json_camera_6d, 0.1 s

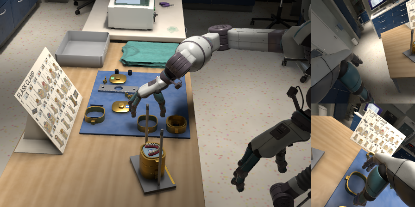R -31 40 1670, -4 84 54, -100 -5 0, 102, tips 21 -3 153, 33 119 154, 9 119 155. L 274 185 1021, -5 84 54, 91 -18 36, 119, tips 22 14 152, 30 -130 154, 6 -130 154. Base. Camera 1019, 4 -84 -54
{"right": {"position": [-0.031, 0.040, 1.670], "rotation": [-0.025, 0.535, -0.844, -0.999, -0.047, 0.000], "gripper": 0.102, "thumb": [0.021, -0.003, 0.153], "index": [0.033, 0.119, 0.154], "middle": [0.009, 0.119, 0.155]}, "left": {"position": [0.274, 0.185, 1.021], "rotation": [-0.405, -0.514, 0.757, 0.913, -0.183, 0.364], "gripper": 0.119, "thumb": [0.022, 0.014, 0.152], "index": [0.030, -0.130, 0.154], "middle": [0.006, -0.130, 0.154]}, "base": [0.000, 0.000, 0.000]}

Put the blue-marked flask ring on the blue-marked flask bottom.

{"right": {"position": [-0.032, 0.043, 1.672], "rotation": [-0.025, 0.535, -0.844, -0.999, -0.047, -0.001], "gripper": 0.101, "thumb": [0.021, -0.003, 0.154], "index": [0.033, 0.119, 0.154], "middle": [0.009, 0.119, 0.155]}, "left": {"position": [0.274, 0.185, 1.021], "rotation": [-0.405, -0.514, 0.757, 0.913, -0.183, 0.364], "gripper": 0.119, "thumb": [0.022, 0.014, 0.152], "index": [0.030, -0.130, 0.154], "middle": [0.006, -0.130, 0.154]}, "base": [0.000, 0.000, 0.000]}
